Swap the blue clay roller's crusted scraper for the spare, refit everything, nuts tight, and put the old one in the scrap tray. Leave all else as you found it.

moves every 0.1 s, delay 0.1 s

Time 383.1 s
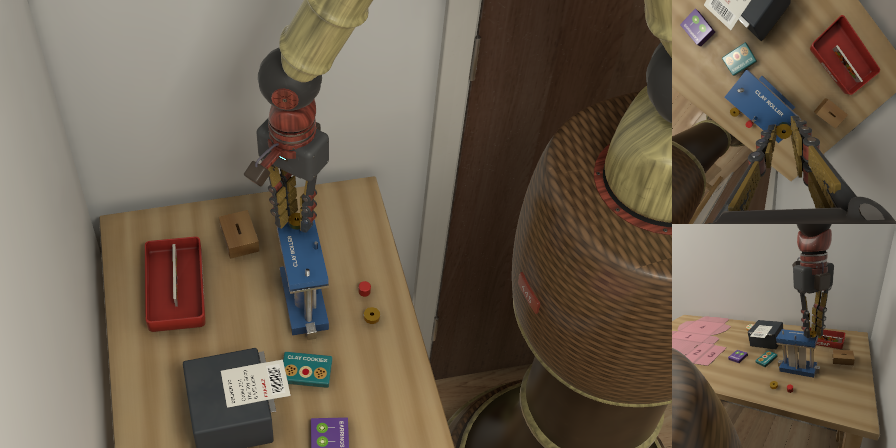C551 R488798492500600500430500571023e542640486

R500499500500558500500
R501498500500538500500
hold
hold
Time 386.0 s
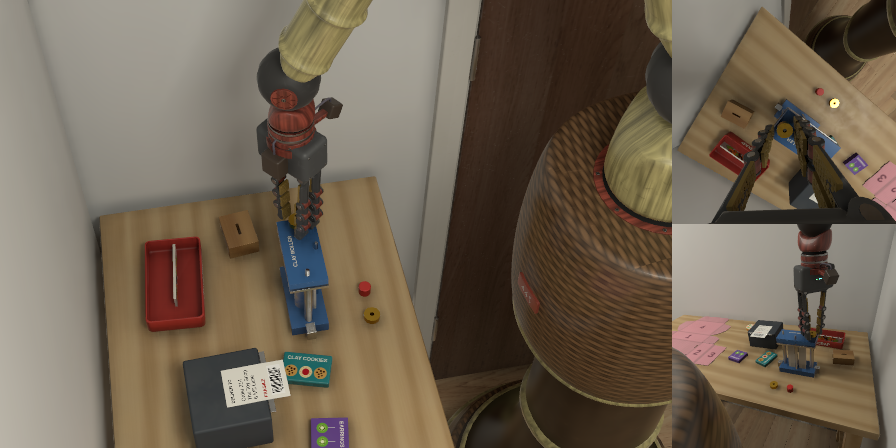C551 R488798492500600500590500456032e543640486

R501499500500438501500
R501498500500438501500
R501498499500438500500
R501498499500438500500
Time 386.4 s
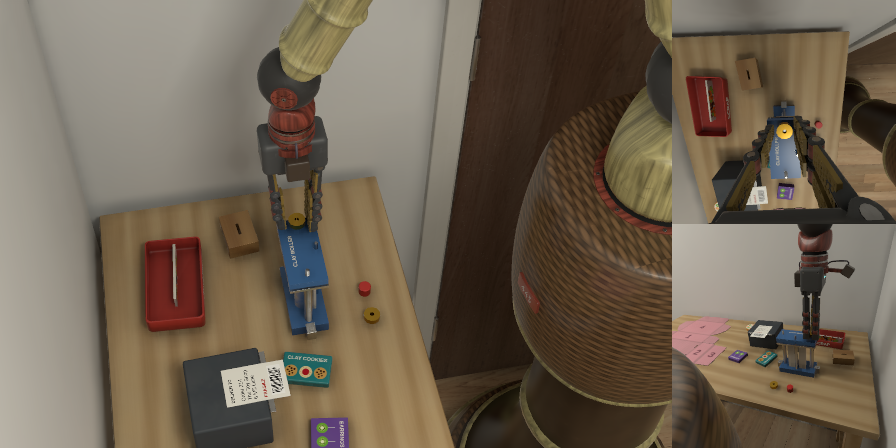C551 R488798492500600500591500542032e543640486

R501498499500438501500
R501498499499442501485
R501498500500462500500
R501499500500489500500
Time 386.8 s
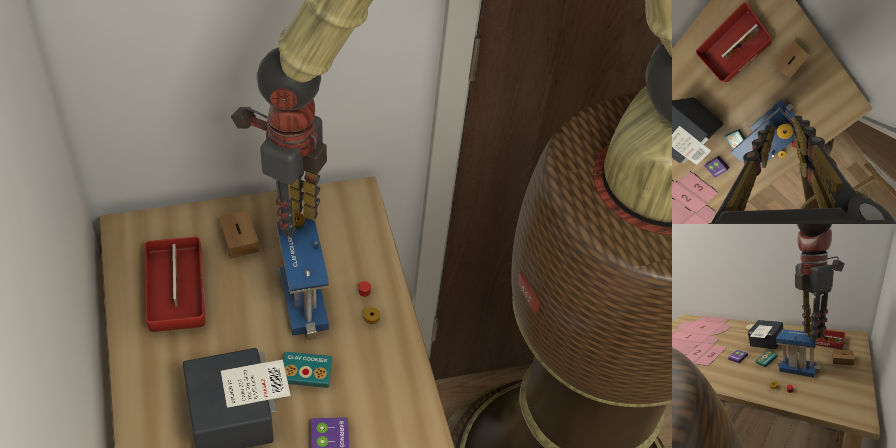C551 R488798492500600500536500593031e543640486

R501498499500522500500
R502498499500548500500
R501498499500560500500
R501498499500562500500
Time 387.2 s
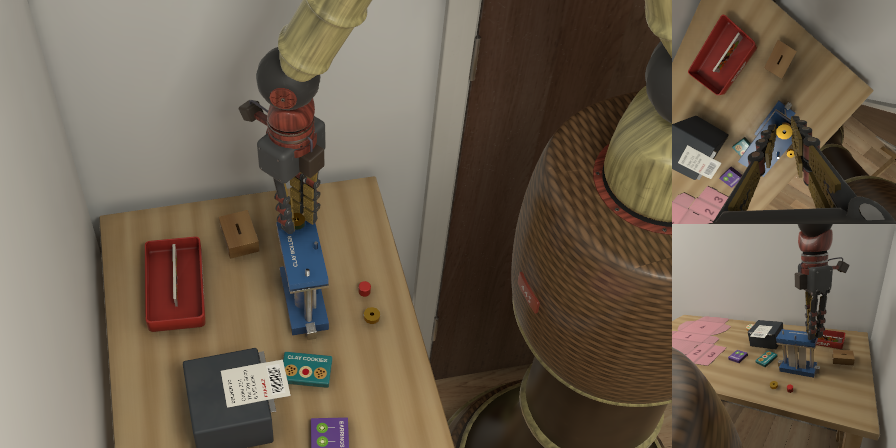C551 R488798492500600499579500561023e543640486

R501498499501562500492
R501498499501562500500
R501498498500562500500
R501498498499562500500
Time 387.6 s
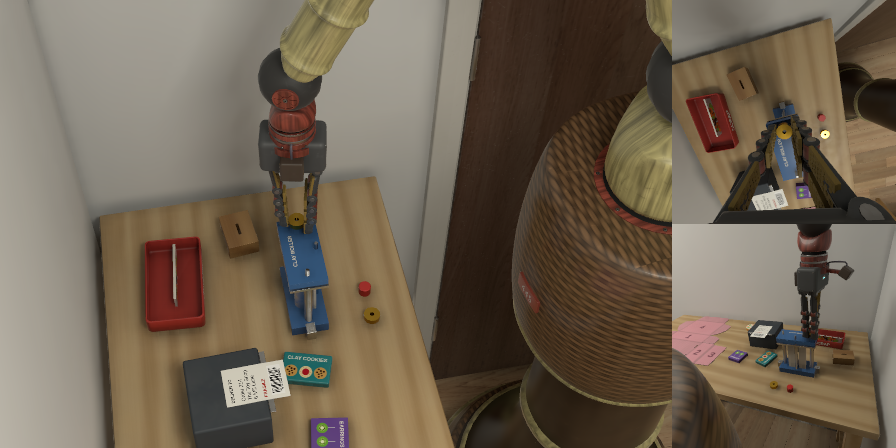C551 R489798493500600500597500477023e543640486

R500498498500563500500
R500498498500563500500
R500498498500562500500
R499498498500562501500
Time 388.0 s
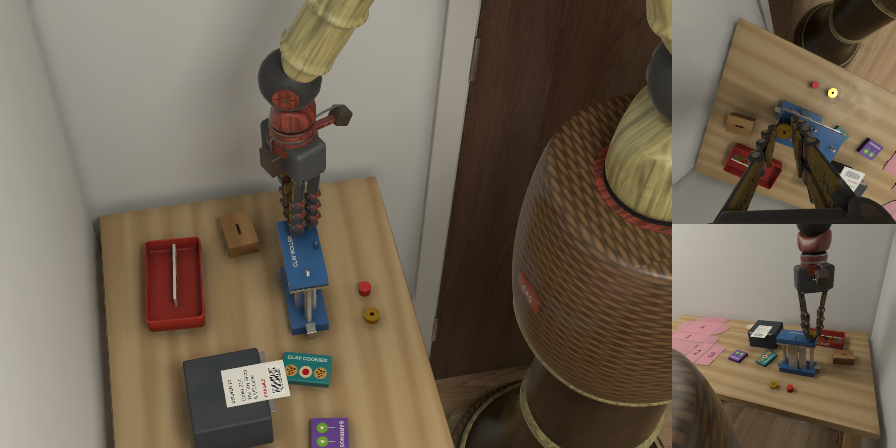C551 R489798493500600500542500409023e543640486

R499498499500562501500
R499498499500562501500
R499498499500562501500
R499498499500562501500
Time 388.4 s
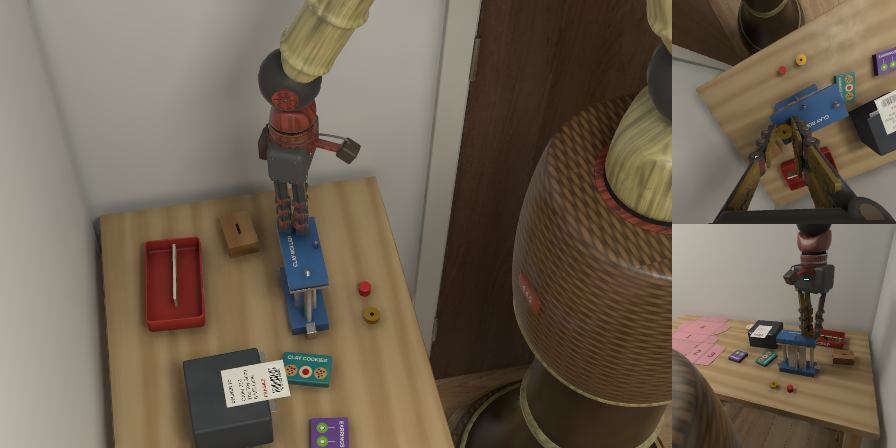C551 R489798492500600500456500410023e543640486

R499498499501563501500
R499498499501563500500
R499498500501562500500
R499498500501562500500
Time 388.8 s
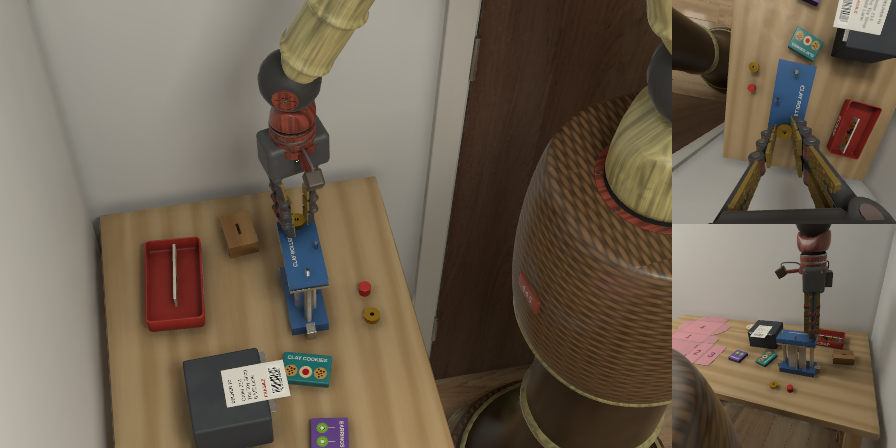C551 R489799492501600500402501479023e543640486

R499498500501562501500
R500498500501562501500
R500498500500562501500
R500498500500562500500
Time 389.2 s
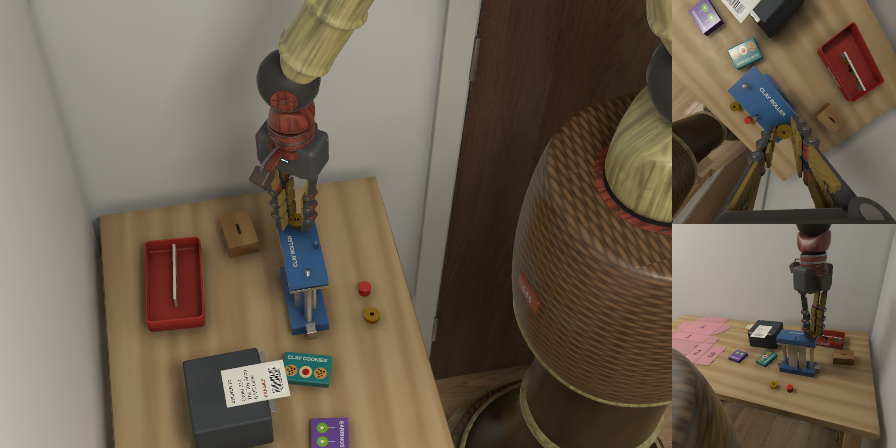C551 R489799492501600500422501563023e543640486

R500498500501562500500
R500498500501558500500
R501498500501538500500
hold
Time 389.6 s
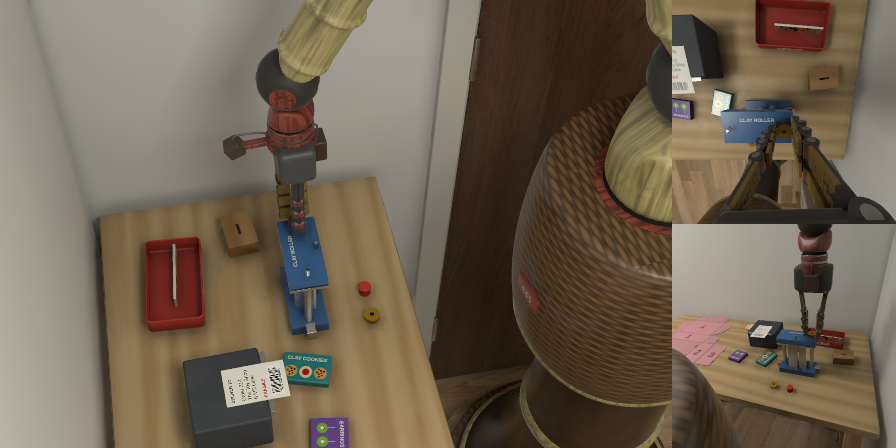C551 R488799492501600500487501599023e543640486

R501498500
hold
R501498500500500501510
R501498500500500501509
R501498500501496500500
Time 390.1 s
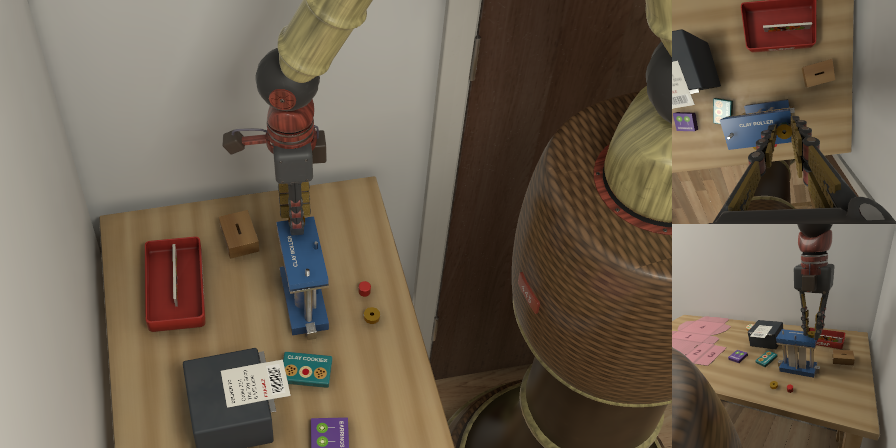C551 R488799492500600499490501599023e543640486

R501498500501475500500
R502499499500452500500
R502499499499440500500
R502498500499438500500
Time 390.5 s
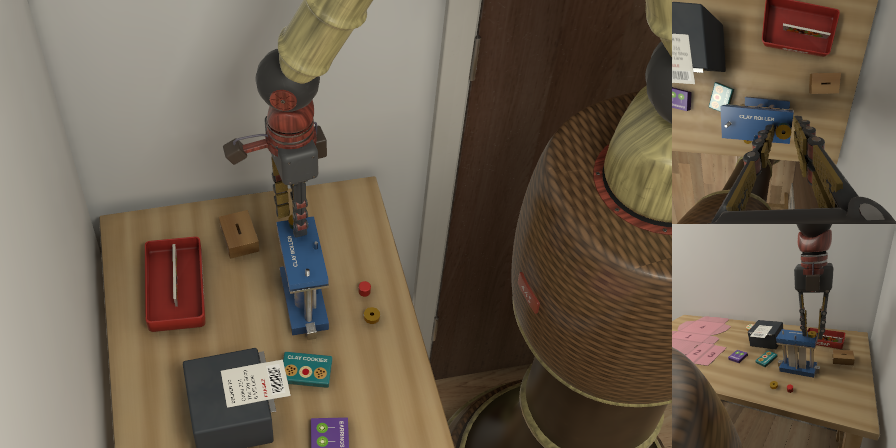C551 R488799492501600500447500585032e543640486

R501498500500438500500
R501498499500438501500
R501498499500438500500
R502498500500438500500
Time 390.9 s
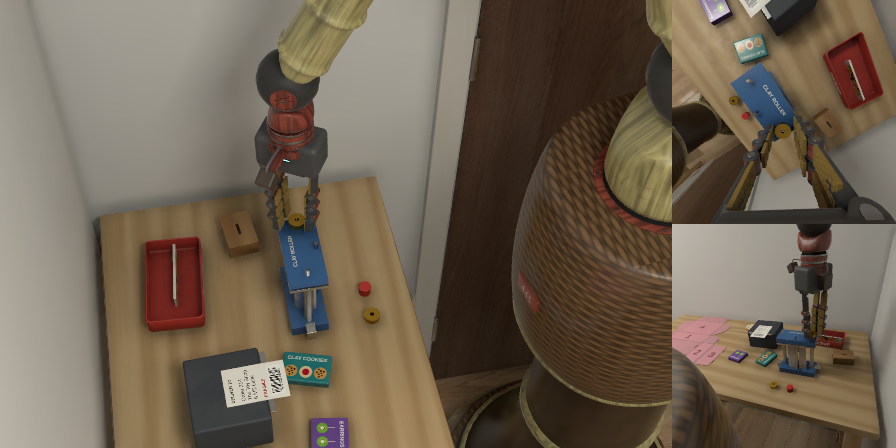C551 R488799492500600500401500511032e543640486

R501498500499438500500
R502499500499438500500
R501498499500438500500
R501498499500438500500
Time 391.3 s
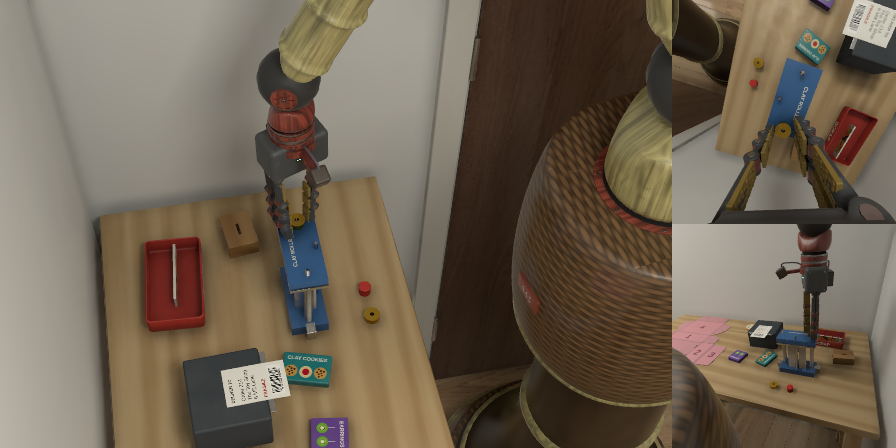C551 R488799492500600500429500430032e543640486

R501498499500438500500
R502499500499438500500
R502498500499438501500
R501498500500439501500
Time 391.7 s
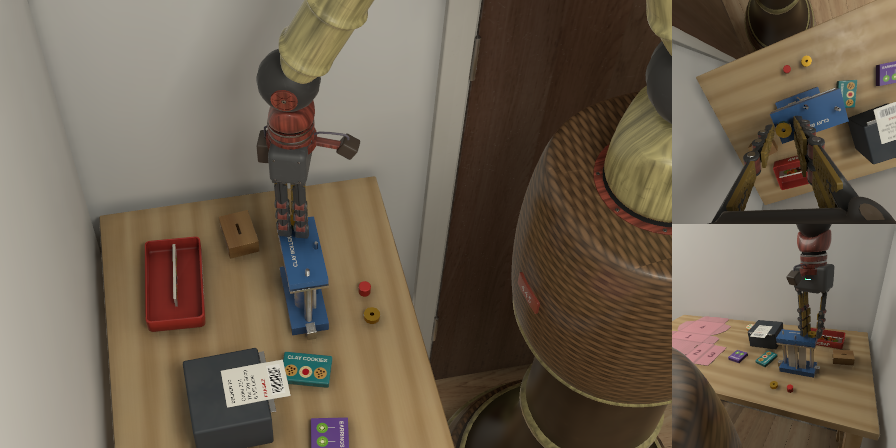C551 R488799492500600500510500401032e543640486

R501498500500438500500
R501498499500438500500
R501498499500438500500
R502498499500438501500
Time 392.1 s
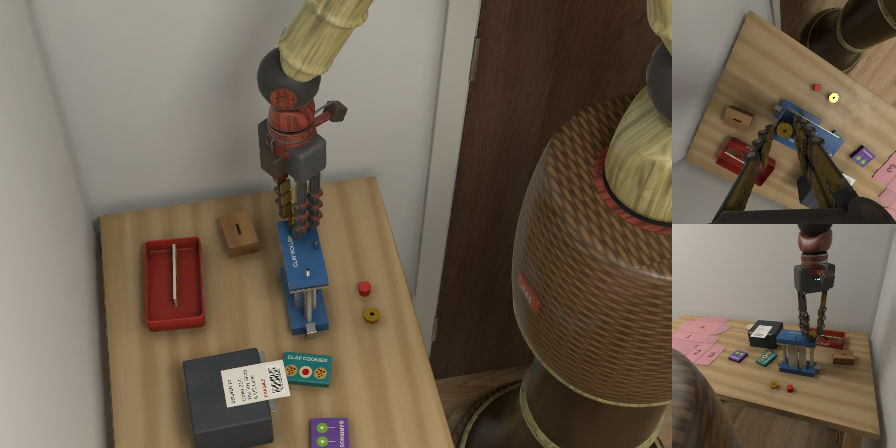C551 R488798492500600500584500446032e543640486

R502498499500438500500
R501498500500438500500
R501498500499438500500
R501499500499438500500
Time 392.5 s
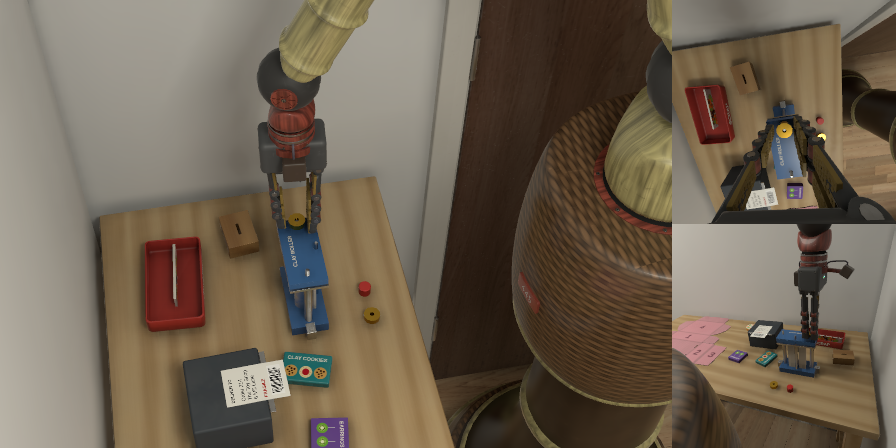C551 R488798492500600500595500532032e543640486

R501499499500438501500
R502498499500442501485
R502497499500463500500
R501498500500489500500
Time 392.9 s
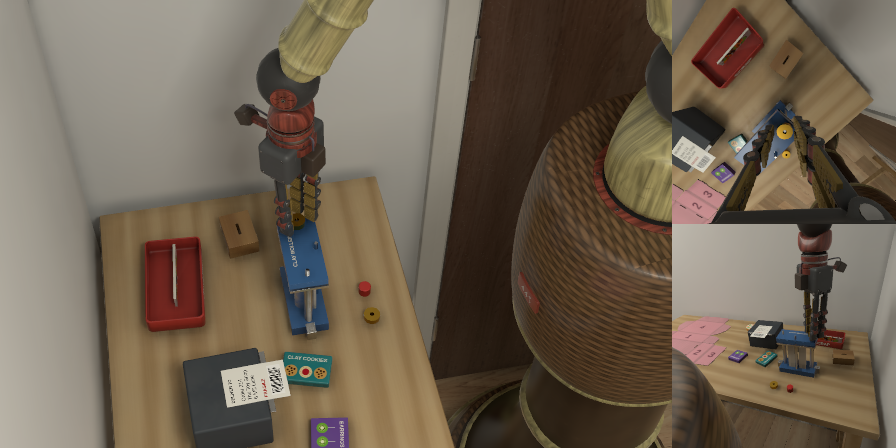C551 R488798492500600500540500592032e543640486

R501499500500522500500
R501499500500548500500
R501498499500560500500
R501498499501562500500
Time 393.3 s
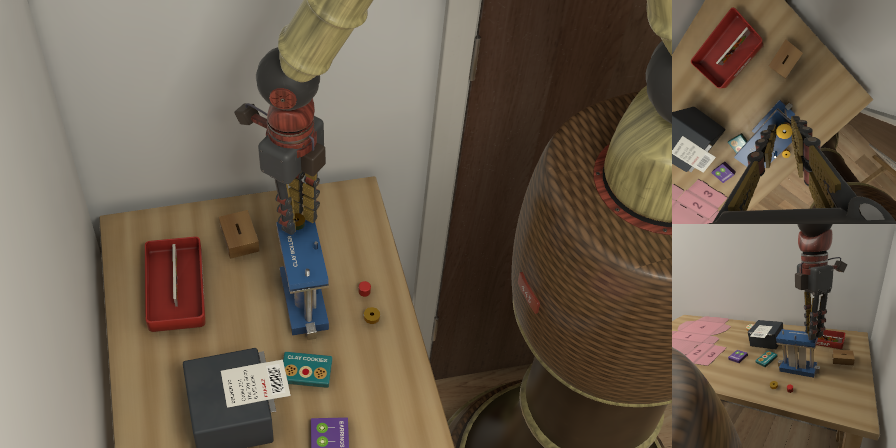C551 R488798492500600500572500569024e543640486

R501498499501562500500
R501498499500562500492
R501498499500562500500
R501498499500562500500
